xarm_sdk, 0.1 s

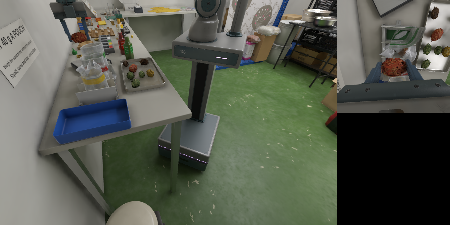R 456 -430 1047, 0 -1 -100, -78 62 0, 56. Base. Camera 938 191 1236, -69 -30 -66, -40 92 0
arm.set_servo_cartesian([455.8, -430.3, 1047.3, -179.9, -0.5, -128.6])
arm.set_gripper_position(435)
base.move(0.0, 0.0, 0.0)

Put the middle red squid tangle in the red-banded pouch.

arm.set_servo_cartesian([486.4, -381.7, 1045.6, -179.8, -0.4, -120.5])
arm.set_gripper_position(424)
